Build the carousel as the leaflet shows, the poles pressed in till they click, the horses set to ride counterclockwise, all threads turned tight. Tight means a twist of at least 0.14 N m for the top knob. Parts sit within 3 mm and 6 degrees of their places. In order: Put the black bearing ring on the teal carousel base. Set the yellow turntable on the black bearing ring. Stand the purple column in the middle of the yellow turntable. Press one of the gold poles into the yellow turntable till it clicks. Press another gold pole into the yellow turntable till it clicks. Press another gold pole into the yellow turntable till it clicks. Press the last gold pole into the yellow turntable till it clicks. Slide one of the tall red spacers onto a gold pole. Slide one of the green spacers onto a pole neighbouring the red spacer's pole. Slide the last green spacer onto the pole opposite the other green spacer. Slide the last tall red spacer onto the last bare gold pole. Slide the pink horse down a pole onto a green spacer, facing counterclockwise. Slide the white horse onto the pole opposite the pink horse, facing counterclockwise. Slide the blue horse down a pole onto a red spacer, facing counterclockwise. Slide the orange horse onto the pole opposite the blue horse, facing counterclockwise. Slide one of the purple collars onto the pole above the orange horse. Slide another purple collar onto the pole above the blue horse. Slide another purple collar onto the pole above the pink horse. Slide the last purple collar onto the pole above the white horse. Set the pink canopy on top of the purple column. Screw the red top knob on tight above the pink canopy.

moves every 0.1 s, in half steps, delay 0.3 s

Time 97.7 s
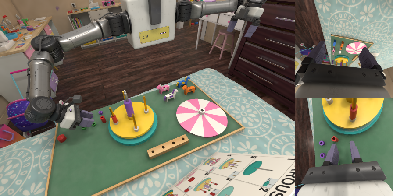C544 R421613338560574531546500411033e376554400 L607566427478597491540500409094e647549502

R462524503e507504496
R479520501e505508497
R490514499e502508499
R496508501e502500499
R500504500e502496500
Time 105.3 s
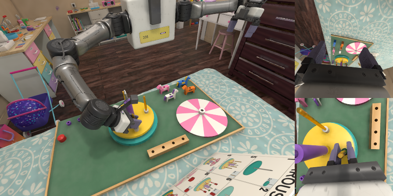C544 R478612330557574535552500415019e407554378 L608566427478597491540500409094e647549502

hold
hold
R500502500500500500510
R500500500500500500508
hold
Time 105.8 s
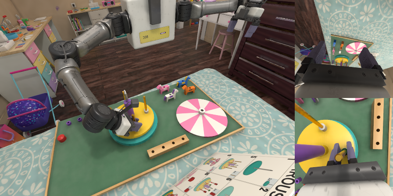C544 R478614330557574535552500415019e408555378 L607566426478597491540500409094e647549502

hold
hold
R500500500
R498498500500500500507
R484492490
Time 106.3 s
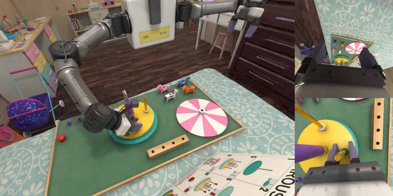C544 R478614330557574535552500415027e408555378 L607566427478597491540500409094e647549502

R464484478500500500509e498488500
R436482469
R414486464
R398500470
R395514481
R396520494
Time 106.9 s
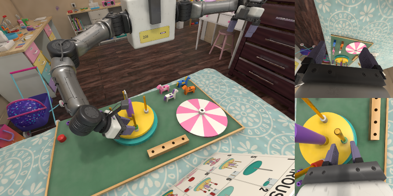C544 R468611325557574535552500415036e406553379 L608566426478597490540500409094e647549502

R400520505e467504516
R404518521
R411514535
R416516553
R423514567
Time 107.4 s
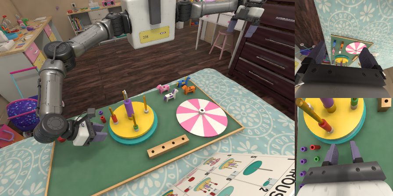C544 R438615323557574535552500415036e396556384 L608566426478597490540500409094e647549502

R433512569
R445512562
R464514544
R481514526
R493512511
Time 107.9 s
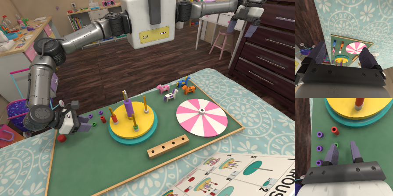C544 R418619340557574534552500415036e377555399 L607566427478597490540500409094e647549502

R497510503
hold
R500502500
hold
hold
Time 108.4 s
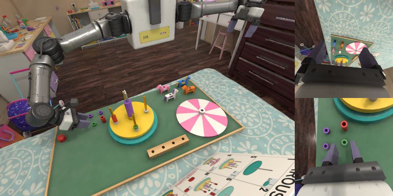C544 R415622344557574535552500415036e375556402 L608566426478597491540500409094e647549502

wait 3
R509512506
R520524511500498500500e506498493
R527530515e506500493
R527528515500500500493
R517520513
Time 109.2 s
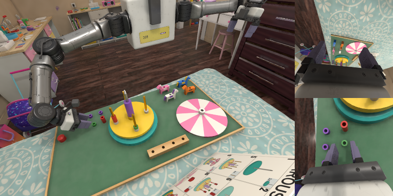C544 R417624345557574535552500415036e375556401 L607566426478597491540500409094e647549502

R509510506
hold
R502502500
R500500500500500500480
R500500500
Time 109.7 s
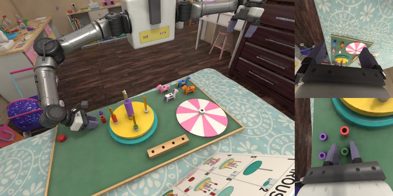C544 R421629347557574535553500415029e375557401 L607566427478597491540500409094e647549502

R500500500
hold
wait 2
R501480502
R503456503
R510428502
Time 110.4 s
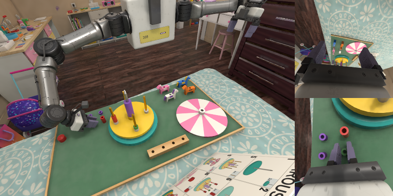C544 R422629347557574535553500415019e376557401 L607566427478597491540500409094e647549502

R519408507
R525398508
R530396512
R535398515502500499500
R543404517
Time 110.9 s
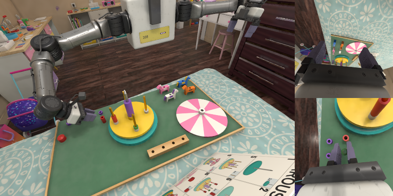C544 R425612349557575535552500415019e371552406 L607566426478597490540500409094e647549502

R553424520e502480500
R562448524e505482495
R577472530
R588490535
R588498535
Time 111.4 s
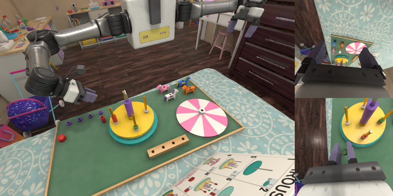C544 R434589352557574535552500415019e369548408 L607566426478597491540500409094e647549502

R575502530
R551508519
R528514511
R511514505
R502510500
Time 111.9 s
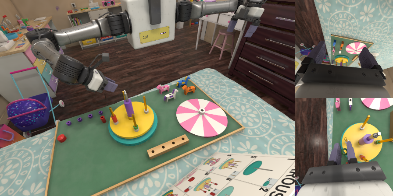C544 R458585362557574536553501415019e374546402 L608566426478597491540500409094e647549502

hold
R500504500
R500502500
hold
hold
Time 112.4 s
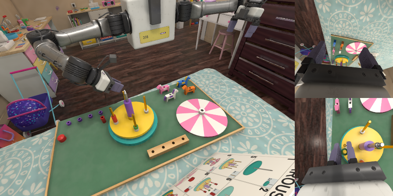C544 R460588362557574536552500415019e374547402 L607566427478597491540500409094e647549502

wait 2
R505502503
R511502507
R516504508
R516504508498500501500
R513504507
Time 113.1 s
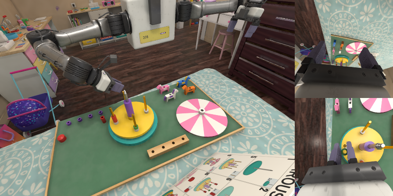C544 R461588363557574536552501415019e375547402 L607566427478597491540500409094e647549502

R509504506e502490499
R503504503e500494500
R502504500
R500506500
R500504500
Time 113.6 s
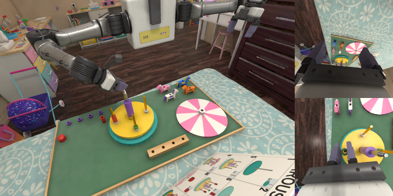C544 R464589365557575535552500415019e375546401 L607566427478597491540500409094e647549502

R500508500
R500512500
R500514500
R500516500
R500526500
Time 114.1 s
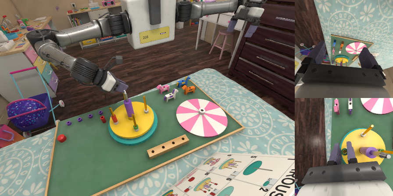C544 R464592365557575535552500415019e376547401 L607566426478597491540500409094e647549502

R500540500
R500556500
R500564500
R500560500
R500550500
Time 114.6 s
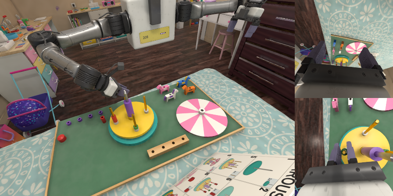C544 R464599365557575535552500415019e376548400 L607566426478597491540500409094e647549502

R500536500
R500524500e506498493
R498514500e505496495
hold
R500502500
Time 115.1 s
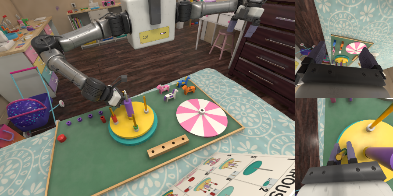C544 R464613365557575535552500415019e378553398 L607566427478597491540500409094e647549502

hold
hold
hold
R500500500500500500510
R500500500500500500508
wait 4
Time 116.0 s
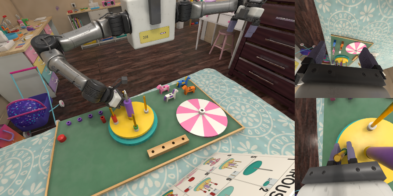C544 R464614365557575535552500415019e378552398 L607566427478597491540500409094e647549502

R493496496500500500507
R478488488
R461480476
R443476465
R432480458500498500509
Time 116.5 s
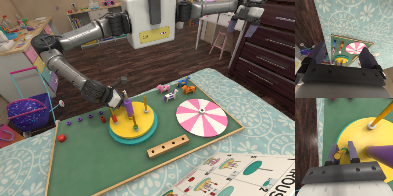C544 R462613364557575535552500415027e377552399 L608566427478597491540500409094e647549502

R429490455500496500500
R432498458502488500500
R443502465500476500500
R452504471500466500500
R455510474500464500500e531498469
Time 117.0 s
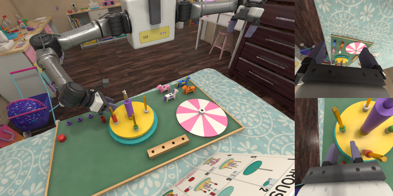C544 R444609353555574537556500417036e375552401 L607566427478597491540500409094e647549502

R456516476500464500500
R458522477500464502500
R464528480500468502500
R471528484500472500500
R480526491500480500500
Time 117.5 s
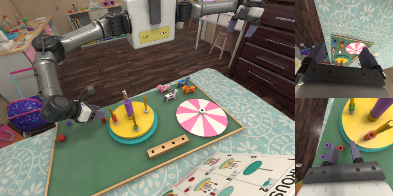C544 R432612346541574553579500439036e383553393 L607566426478597491540500409094e647549502

R489524495500490502500
R494520499500496502500
R498514500
hold
R500502498
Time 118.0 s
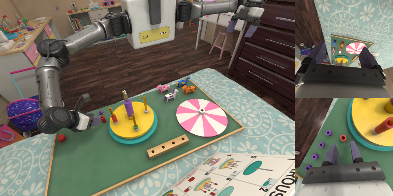C544 R427618343532574558588500452036e388555390 L607566426478597491540500409094e647549502

hold
hold
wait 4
R505506512
R511512521500498500500
R515516529
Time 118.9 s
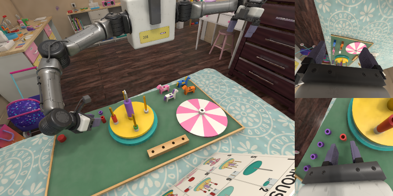C544 R427619343532574558588500452036e389556389 L607566427478597491540500409094e647549502

R517516531
R515516531
R514514526502500500493
R510510517
R506506510
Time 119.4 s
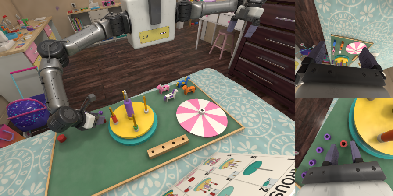C544 R430623350532574559588500453036e385557392 L608566427478597491540500409094e647549502

hold
hold
R500500500500500500480
hold
hold
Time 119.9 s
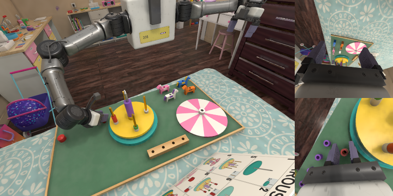C544 R432625353531574559588501453029e384557393 L608566427478597491540500409094e647549502

hold
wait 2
R502480500
R502460500498496500500e493478504
R506450501491484504500
R509452504486474507500
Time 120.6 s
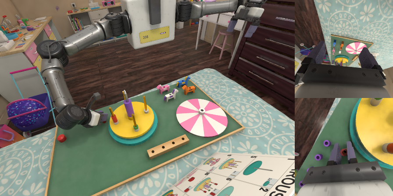C544 R432624353531574560588501453019e384557393 L607566427478597491540500409094e647549502

R511460505484468506500
R509468504484466504500
R507470504484466504500
R505470503485466502500
R505470503485466502500
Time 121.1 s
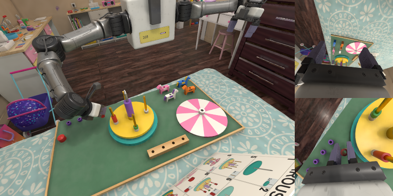C544 R434613354519580556595500468019e383551393 L607566426478597491540500409094e647549502

R505472503487466501500
R505470503488466499500
R506470501488466499500
R504468501488464499500e500480502
R504470501490464498500
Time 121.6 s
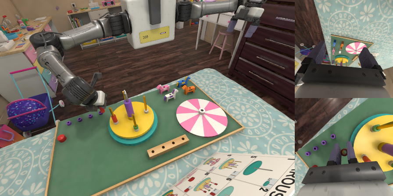C544 R436604355498589546600500504019e383547394 L607566427478597491540500409094e647549502

R506468500490464498500
R506468500490464498500
R508468500493464496500
R508468500495464497500
R511470499495462497500
